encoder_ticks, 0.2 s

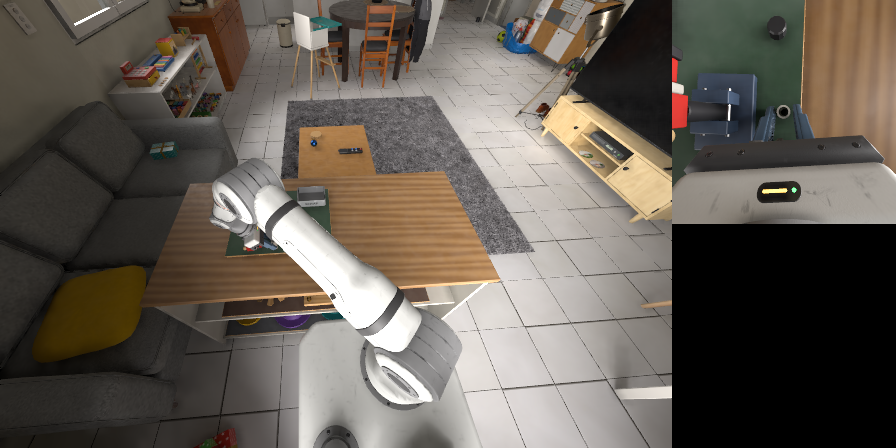R joints -45 65 78 -26 60 -33, 517 339 799, 5 -49 -87, -100 -10 0, 25. Torso joints 556. Base. Camera -2 143 1580, 60 -6 -80, -9 -100 0
1535,2784,2932,1753,2735,1672,25,556,0,0,2048

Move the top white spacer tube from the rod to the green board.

1535,2784,2932,1753,2735,1672,34,556,0,0,2048
